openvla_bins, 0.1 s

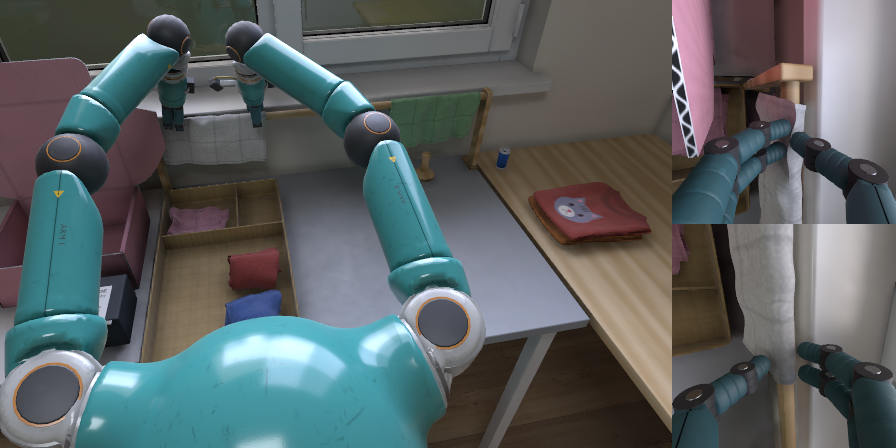R -181 -251 1049, -8 31 95, -17 -94 30, 24, tips 0 -21 146, 12 20 147, -12 20 147. L -354 -226 1018, -26 45 86, -11 -90 43, 0, tips 0 14 144, 12 -2 146, -12 -5 146. Base. Camera 721, 0 -76 -65

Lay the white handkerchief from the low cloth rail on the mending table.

128 128 129 124 130 127 49 128 128 128 128 128 128 128 128 128 128 128 128 128 128 128 0 128 128 128 128 128 128 128 128 128 128 128 128
